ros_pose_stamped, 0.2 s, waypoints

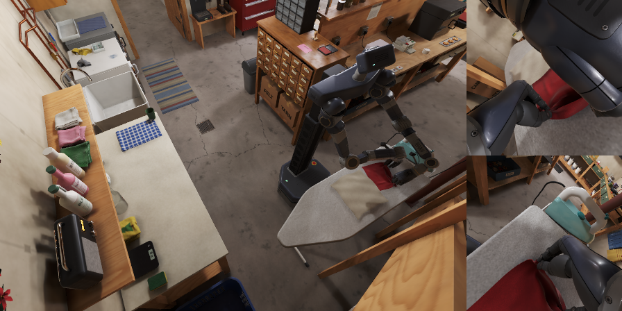R 415 165 62, 0 -14 -99, -2 99 -14, 0, tips 19 46 125, 23 57 127, 8 51 127, -12 47 122, -28 49 110. L 529 100 49, -1 -5 -100, 32 95 -5, 0, tips 16 -38 125, 17 -51 126, 7 -45 63, -10 -43 56, -22 -42 51. Base. Camera 576 -1147 1467, -48 28 -83, 54 84 -4
right_pose: {position: {x: 0.4148, y: 0.1649, z: 0.0622}, orientation: {x: 0.010, y: -0.997, z: 0.072, w: 0.000}}
right_gripper: {position: 0.0000}
right_thumb: {thumb_x: 0.0186, thumb_y: 0.0458, thumb_z: 0.1249}
right_index: {index_x: 0.0230, index_y: 0.0565, index_z: 0.1274}
right_middle: {middle_x: 0.0079, middle_y: 0.0513, middle_z: 0.1274}
right_ring: {ring_x: -0.0124, ring_y: 0.0474, ring_z: 0.1218}
right_little: {little_x: -0.0275, little_y: 0.0488, little_z: 0.1096}
left_pose: {position: {x: 0.5286, y: 0.1001, z: 0.0493}, orientation: {x: -0.160, y: -0.987, z: 0.024, w: 0.003}}
left_gripper: {position: 0.0000}
left_thumb: {thumb_x: 0.0157, thumb_y: -0.0378, thumb_z: 0.1252}
left_index: {index_x: 0.0166, index_y: -0.0511, index_z: 0.1255}
left_middle: {middle_x: 0.0067, middle_y: -0.0448, middle_z: 0.0629}
left_ring: {ring_x: -0.0102, ring_y: -0.0426, ring_z: 0.0556}
left_little: {little_x: -0.0221, little_y: -0.0415, little_z: 0.0507}
base: {forward: 0.0000, left: 0.0000, turn_left: 0.000}

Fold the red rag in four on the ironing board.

right_pose: {position: {x: 0.4159, y: 0.1696, z: 0.0631}, orientation: {x: 0.010, y: -0.997, z: 0.073, w: 0.000}}
right_thumb: {thumb_x: 0.0199, thumb_y: 0.0818, thumb_z: 0.1057}
right_index: {index_x: 0.0191, index_y: 0.0302, index_z: 0.1159}
right_middle: {middle_x: 0.0046, middle_y: 0.0383, middle_z: 0.1196}
right_ring: {ring_x: -0.0124, ring_y: 0.0472, ring_z: 0.1218}
left_pose: {position: {x: 0.5349, y: 0.1230, z: 0.0591}, orientation: {x: -0.123, y: -0.992, z: 0.040, w: -0.001}}
left_thumb: {thumb_x: 0.0178, thumb_y: -0.0640, thumb_z: 0.1145}
left_index: {index_x: 0.0217, index_y: -0.0263, index_z: 0.1139}
left_middle: {middle_x: 0.0067, middle_y: -0.0440, middle_z: 0.0634}
left_ring: {ring_x: -0.0106, ring_y: -0.0421, ring_z: 0.0562}
left_little: {little_x: -0.0219, little_y: -0.0421, little_z: 0.0510}
base: {forward: 0.0001, left: -0.0007, turn_left: 0.000}
